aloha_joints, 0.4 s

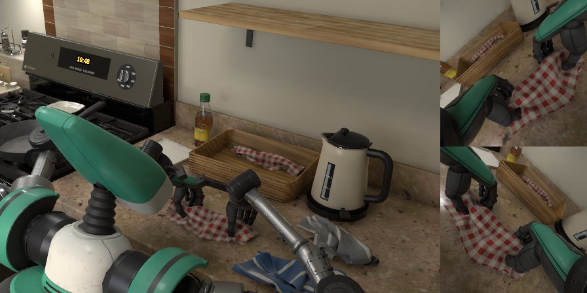R joints 116 67 -72 133 -95 77 -129, 466 -126 929, -3 10 -99, 94 34 0, 30, tips 16 27 123, 21 71 124, 4 74 124, -12 72 122, -28 74 109. L joints 129 42 -84 128 78 -82 79, 460 14 930, -2 -10 -99, -98 21 -1, 34, tips 16 -28 122, 21 -76 125, 4 -79 125, -12 -79 122, -27 -82 109. Torso joints 101. Base. Camera -435 -627 1638, 77 47 -42, 54 -84 4
[2.244, 0.730, -1.460, 2.237, 1.362, -1.431, 1.378, 0.35, 0.016, -0.028, 0.122, 0.021, -0.076, 0.125, 0.004, -0.079, 0.125, -0.012, -0.079, 0.122, -0.027, -0.082, 0.109, 2.030, 1.162, -1.251, 2.322, -1.663, 1.349, -2.255, 0.32, 0.016, 0.027, 0.123, 0.021, 0.071, 0.124, 0.004, 0.074, 0.124, -0.012, 0.072, 0.122, -0.028, 0.074, 0.109, 0.101, 0.000, 0.000, 0.000]

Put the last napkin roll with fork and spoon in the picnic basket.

[2.244, 0.731, -1.459, 2.244, 1.362, -1.433, 1.383, 0.04, 0.016, -0.037, 0.121, 0.021, -0.065, 0.124, 0.004, -0.068, 0.124, -0.012, -0.067, 0.122, -0.027, -0.069, 0.109, 2.030, 1.174, -1.247, 2.333, -1.656, 1.350, -2.255, 0.35, 0.015, 0.027, 0.123, 0.021, 0.071, 0.125, 0.004, 0.075, 0.125, -0.012, 0.069, 0.122, -0.028, 0.072, 0.109, 0.101, 0.000, 0.000, 0.000]
